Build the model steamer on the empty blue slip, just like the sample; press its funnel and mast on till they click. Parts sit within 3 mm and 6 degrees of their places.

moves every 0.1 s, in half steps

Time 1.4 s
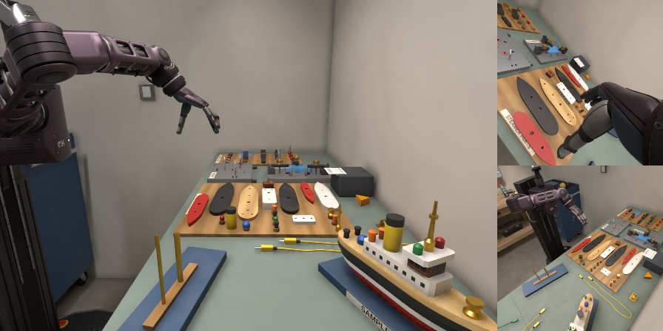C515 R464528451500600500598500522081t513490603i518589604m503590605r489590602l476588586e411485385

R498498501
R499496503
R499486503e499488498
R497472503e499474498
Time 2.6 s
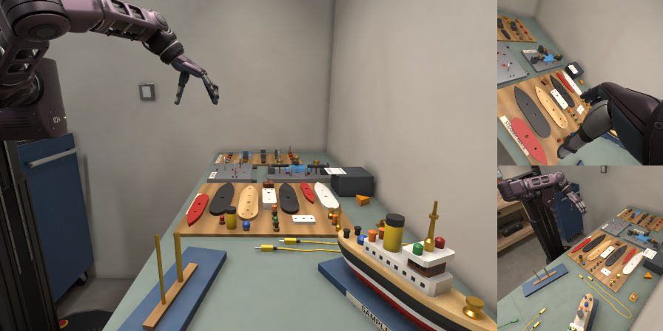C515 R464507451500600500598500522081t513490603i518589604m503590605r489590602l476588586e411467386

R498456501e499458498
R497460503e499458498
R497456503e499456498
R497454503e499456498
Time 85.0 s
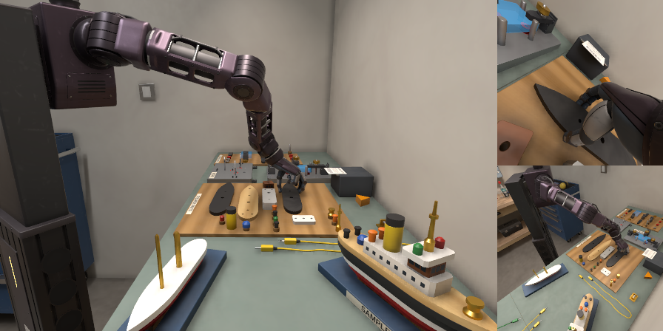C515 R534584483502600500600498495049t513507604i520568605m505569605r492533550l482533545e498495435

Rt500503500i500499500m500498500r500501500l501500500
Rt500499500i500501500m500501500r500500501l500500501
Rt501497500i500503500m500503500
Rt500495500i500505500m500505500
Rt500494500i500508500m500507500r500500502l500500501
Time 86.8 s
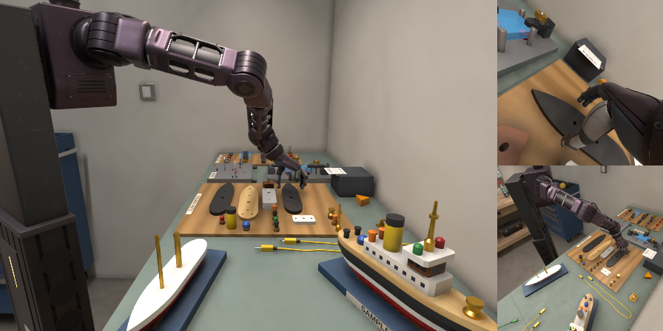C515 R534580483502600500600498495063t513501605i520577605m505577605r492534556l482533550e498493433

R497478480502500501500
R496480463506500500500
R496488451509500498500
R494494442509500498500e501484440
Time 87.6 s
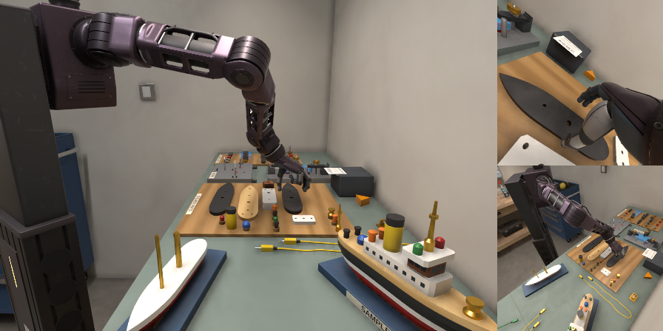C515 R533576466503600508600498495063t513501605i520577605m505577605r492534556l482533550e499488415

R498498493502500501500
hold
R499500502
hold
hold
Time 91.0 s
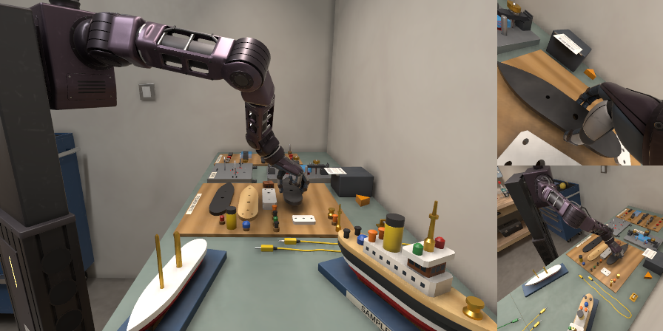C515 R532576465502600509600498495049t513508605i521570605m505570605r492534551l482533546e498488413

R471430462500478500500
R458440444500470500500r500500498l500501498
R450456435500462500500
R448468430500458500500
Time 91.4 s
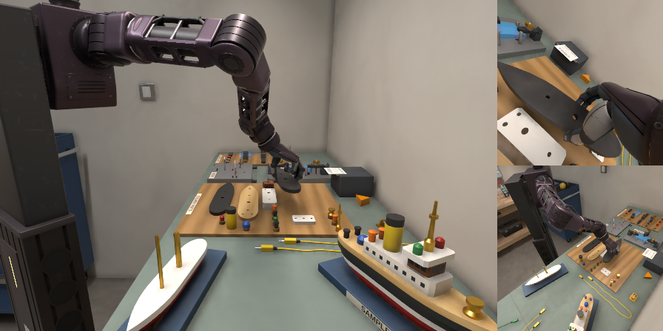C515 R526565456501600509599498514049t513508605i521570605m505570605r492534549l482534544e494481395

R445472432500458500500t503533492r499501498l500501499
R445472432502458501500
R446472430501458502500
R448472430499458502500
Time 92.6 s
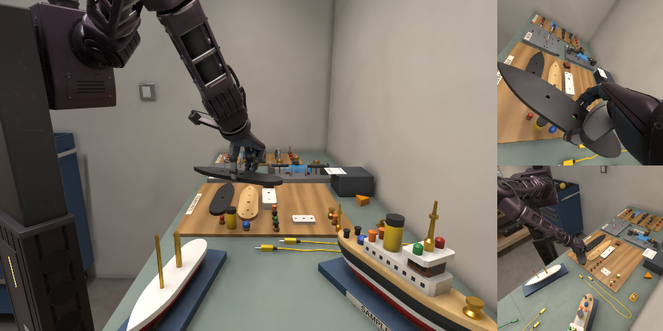C515 R494548413493600507553498585049t513508605i521570605m506570605r491536547l482535543e460450363

R448474435501460502500
R450476435501458502500
R455478441499458502500
R460480446499458502500
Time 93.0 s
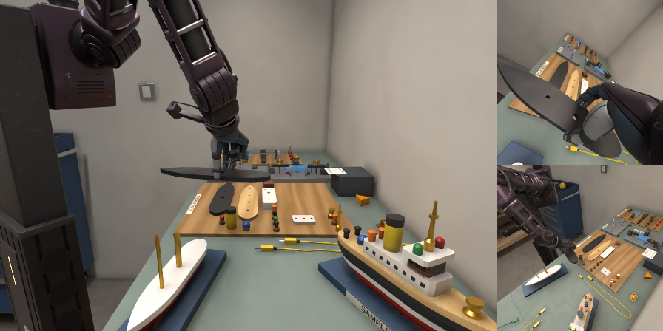C515 R485543400491599505527498596049t513508605i521570605m506570605r491536547l482535543e457441365

R464484452499460502500
R467488457499460502500e499494504
R471492462499458502500
R476494468499458502500t504533492
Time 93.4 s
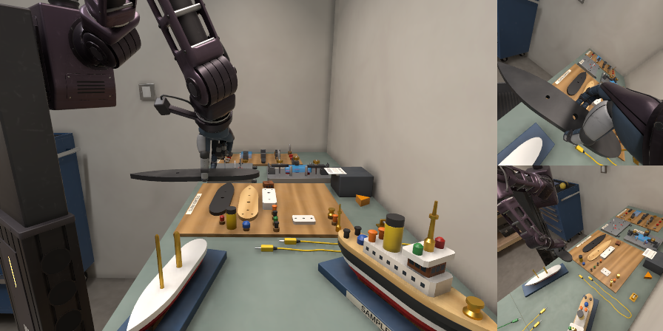C515 R478540390490599502499498600049t513508605i521570605m506570605r491536547l482535543e456439366

R481498473498458501500
R482500476498460501500
R484500477500460500500
R484498477500460500500
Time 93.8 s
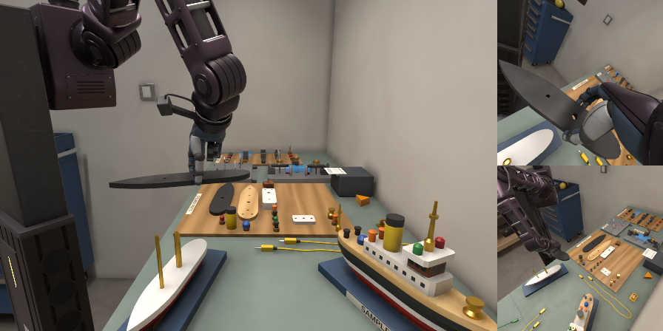C515 R474540384489599499471498596049t515508605i521570605m505569605r491536547l482535543e459439368

R482498476500458500500
R482500476498458501500
R482500476498460501500
R482498476499458502500
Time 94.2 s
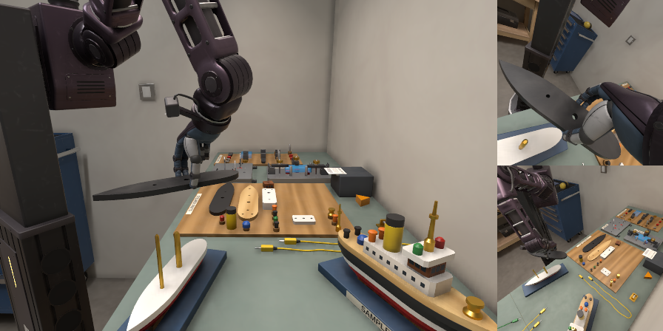C515 R471540379490599495445498583049t515508605i521570605m505569605r491536547l482535543e461439369

R482498476500458500500
R482500476500458500500
R484500477498460499500e506502502
R482498476498460501500
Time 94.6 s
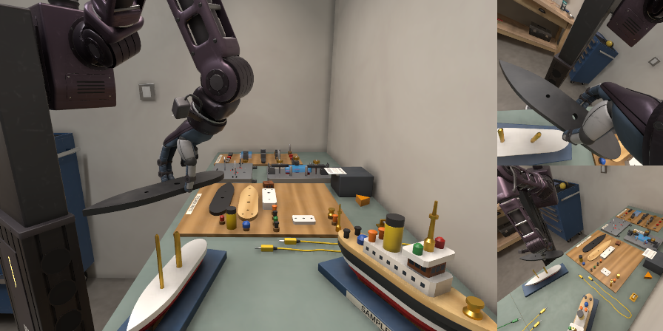C515 R467540373491599493423498564049t515508605i521570605m505569605r491536547l482535543e463438370

R482498476498460501500
R482498476500460500500
R484498477500460500500t501533492
R483498478498462499500
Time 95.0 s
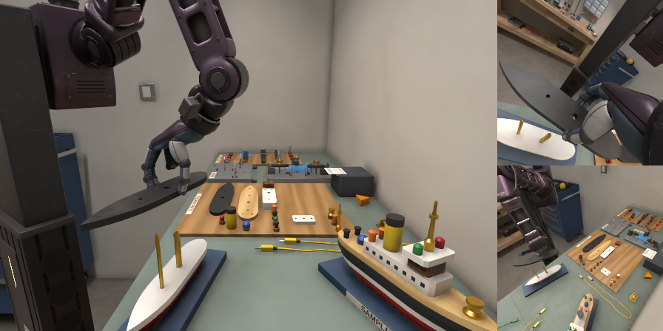C515 R464540368494599490409498540049t515508605i521570605m505569605r491536547l482535543e463437372

R486502483498468499500
R490514491500480500500
R493524496499490502500
R498520499
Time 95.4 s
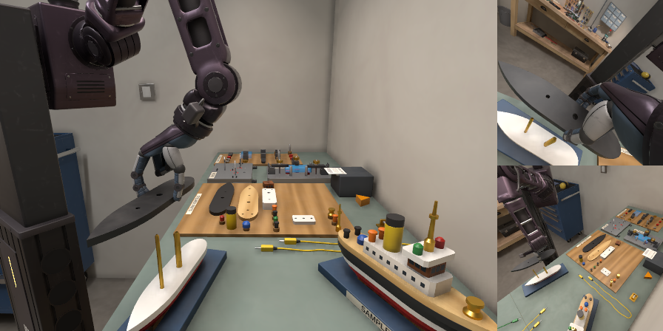C515 R462543365495599489403498525049t514508605i521570605m505570605r491536547l482535543e465438372

hold
hold
hold
hold
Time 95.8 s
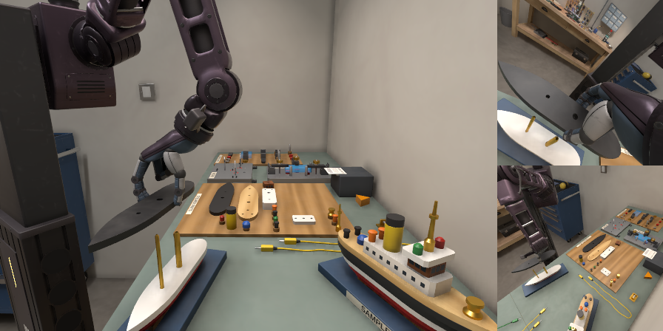C515 R462544364495599489403498525049t514508605i521570605m505570605r491536547l482535543e466439372

hold
R501500504
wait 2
R501498504
hold
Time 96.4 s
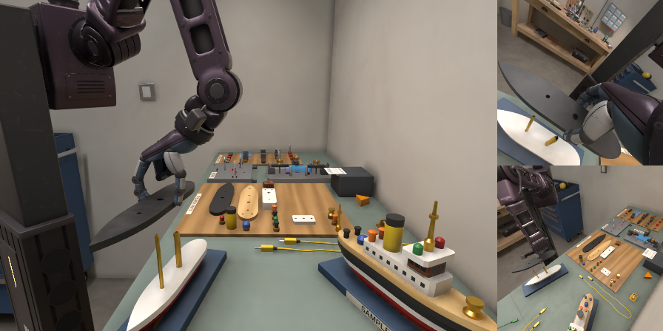C515 R462544365495599489403498525049t514508605i521570605m505570605r491536547l482535543e466439373

hold
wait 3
R510504501501498498500
R521510498
R528514496
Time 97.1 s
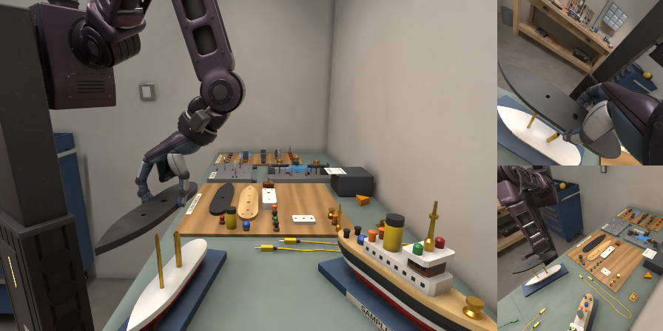C515 R465545364496599489403499524049t514508605i521570605m505570605r491536547l482535543e467441372

R526516497
R517516499
R508514502
R501510502501500498500
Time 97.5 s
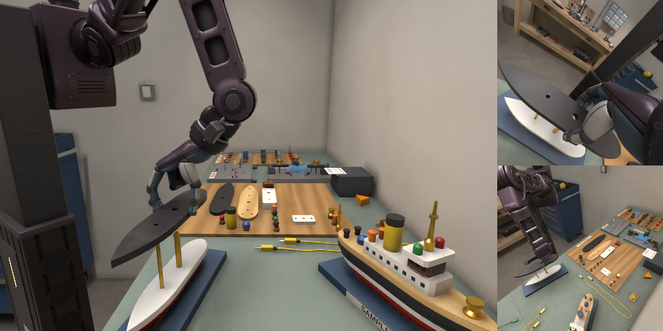C515 R469548363496599489403498524049t514508605i521570605m505570605r491536547l482535543e470445372

R501506504
R499504504
R497504503
R496502501
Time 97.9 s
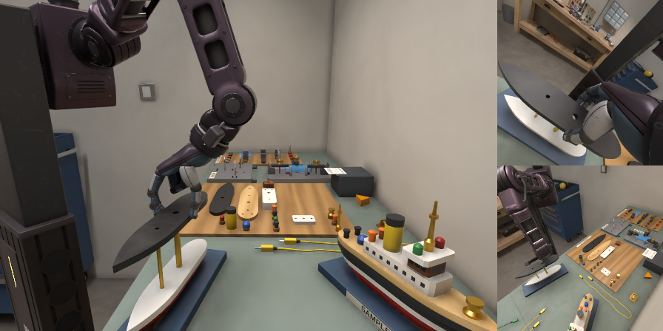C515 R469550364496599490403499524049t514508605i521570605m505570605r491536547l482535543e470446372

R498502499
hold
R503502503
hold
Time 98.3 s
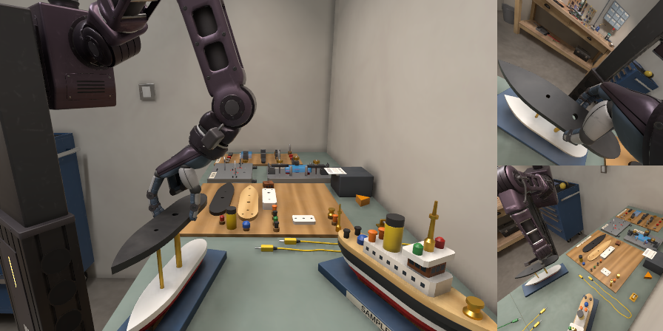C515 R469550363496599490403499524049t514508605i521570605m505570605r491536547l482535543e470446372

R501500504
hold
R497500503
hold
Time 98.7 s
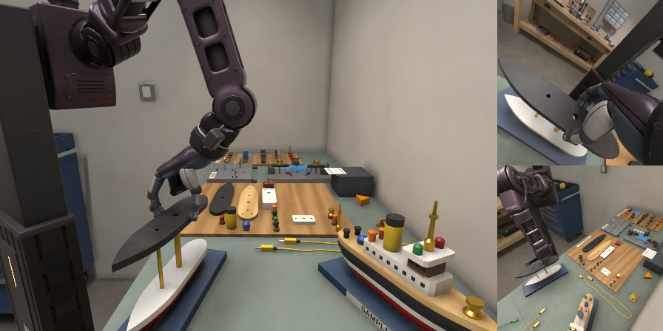C515 R469551363496599490403499524049t514508605i521570605m505570605r491536547l482535543e470446372

hold
hold
R499498502504498499500
R498500501509498498500
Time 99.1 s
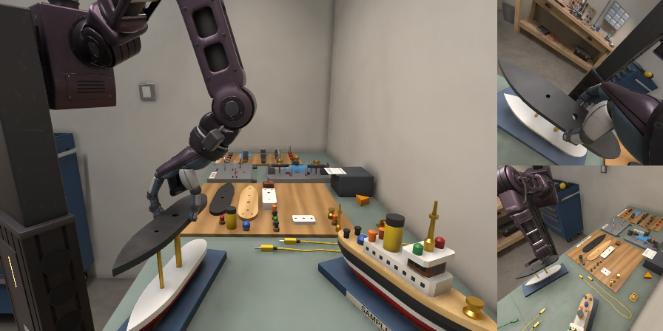C515 R468551363497600492403499523049t514508605i521570605m505570605r491536547l482535543e470446372

R498504499514500496500
R498510499516500496500
R498514499516500496500
R500516500514500496500
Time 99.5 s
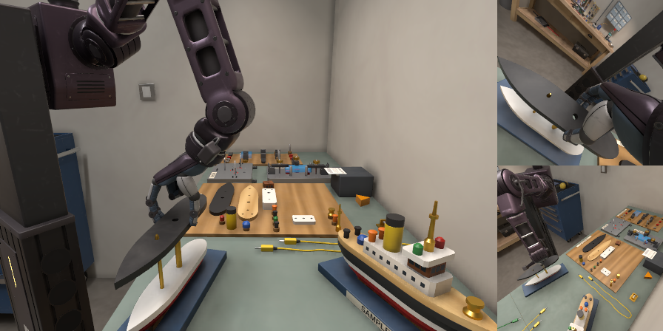C515 R468553363499600502403499524049t514508605i521570605m505570605r491536547l482535543e468448369

R499518502
R499518502
R499520504t500533492i498483498m499484496
R499522502e506524495
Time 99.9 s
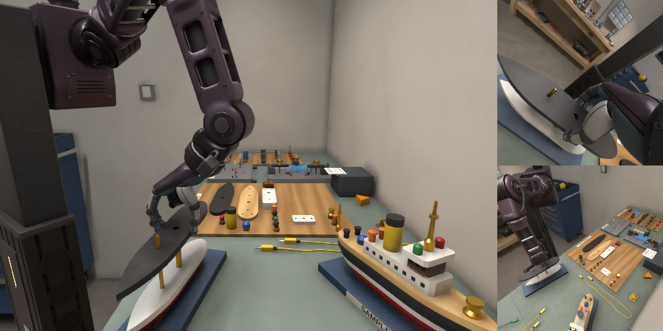C515 R468557363500600504403499524049t513508605i520570605m505570605r491536547l482535543e469452369

R499528502
R499534504
R499536504
R501536504
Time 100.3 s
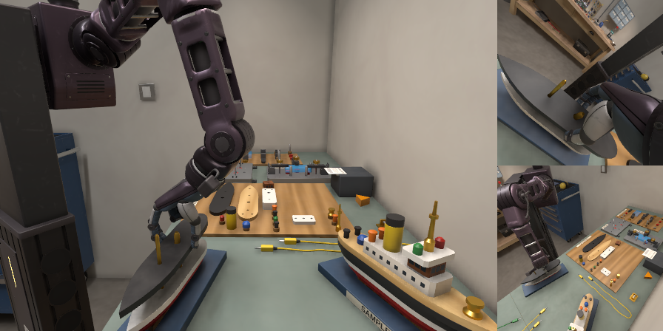C515 R468564363500600504403499524049t513508605i520570605m505570605r491536547l482535543e471457369

R501532504496500501500
R500526506491498502500
R500522506487500502500
R500518506486500504500
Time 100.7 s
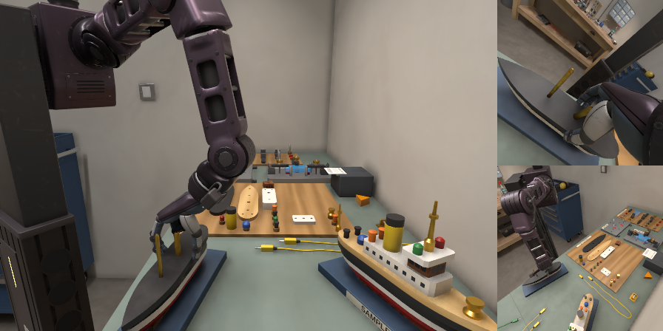C515 R468570363499600498403499524049t513508605i520570605m505570605r491536547l482535543e475462371

R500516506489500503500
R501514504491500502500
hold
R499502504
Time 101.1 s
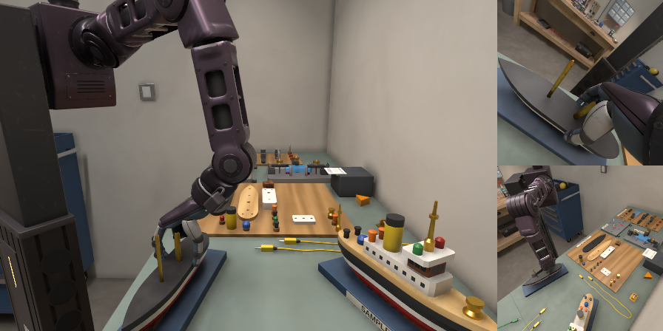C515 R468572363497600493403499524049t513508605i520570605m505570605r491536547l482535543e478465373

hold
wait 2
Rt501517498i500491499m500492499
Rt499500500i500499500m500499500
Rt500498500i500502500m500502500
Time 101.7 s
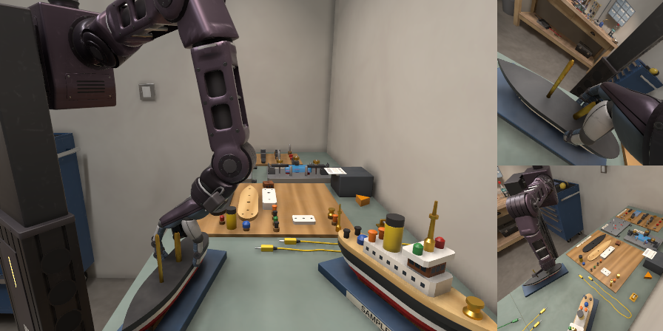C515 R468572363497600493403499524051t513507605i520570605m505570606r491536547l482535543e478465373

Rt500496500i500504500m500504500
Rt500490499i500511500m500510500r500500501l500500501
Rm500510500r500499505l500498504
R499500502t500495500i500504500m500505500r500499504l500499503
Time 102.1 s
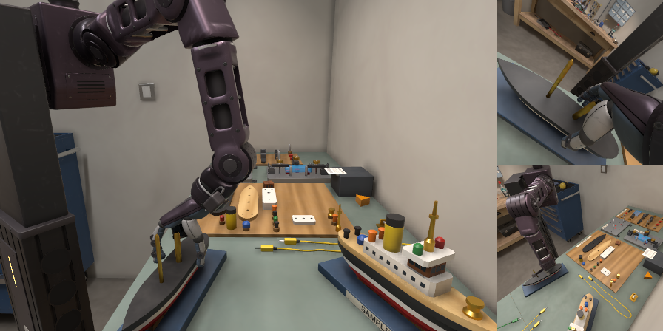C515 R468572363497600493403499524068t513498604i520580606m505579606r491535548l482535544e478465373

Rt500500501l501498504
R499492502r500498503l500500502
R499478502t500502500r500498503
R500464506l500500501
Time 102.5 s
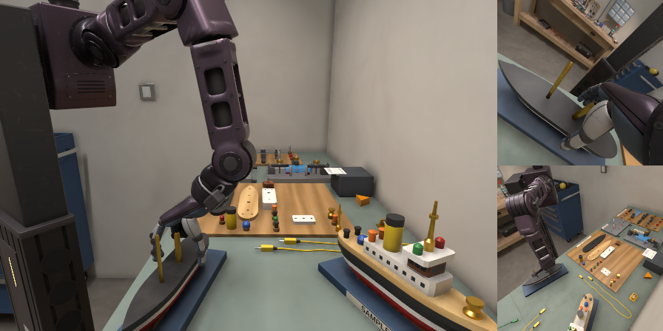C515 R468571363497600493403499524069t513498605i520579606m505580606r492533553l481534548e477464372

R500454513499498502500r500500502l500500501
R504456530
R510468559500494500500l500500501
R516482586502492499500r500501501l501499502
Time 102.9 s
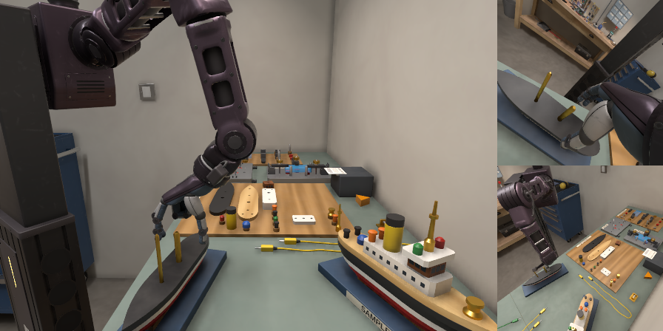C515 R469563369497600493402499522068t513499604i520579606m505580606r492533555l481534549e475457372

R519490604502492499500
R521494613502492501500e516516511
R521496613502490501500
R521496613504490501500
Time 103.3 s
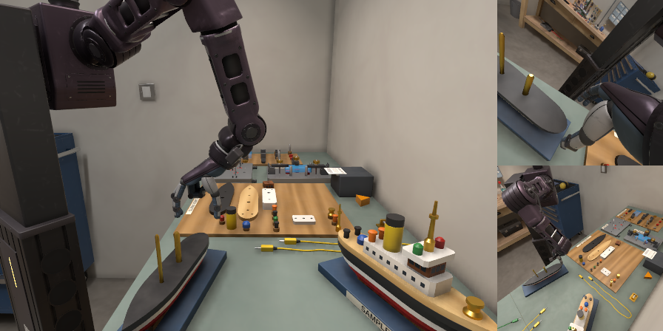C515 R474561390498600494401499515068t513499604i520579606m505580606r492534555l482533550e478458374

R519496612504490501500
R518498608504492499500
R516498594502494499500
R511506568502494499500
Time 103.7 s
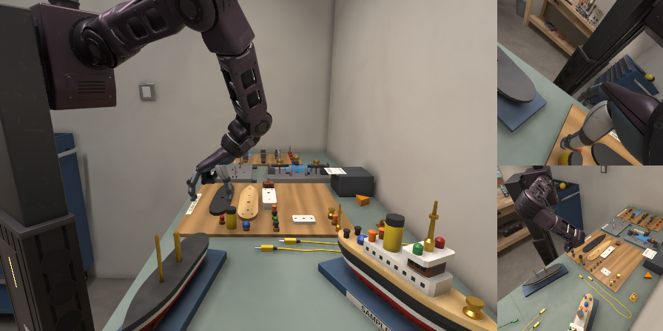C515 R478561411498600496400498509068t513499604i520579606m505580606r492534556l482533550e483466378

R505520539
R501524517
hold
hold
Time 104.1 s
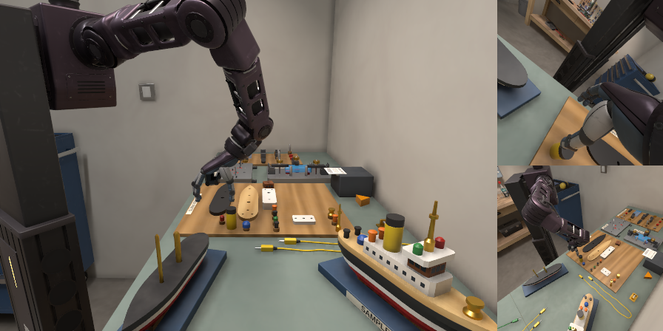C515 R479564416498600497400498508068t513499604i520579606m505580606r492534556l482533550e485471380

R498500501
hold
hold
hold
B502502500
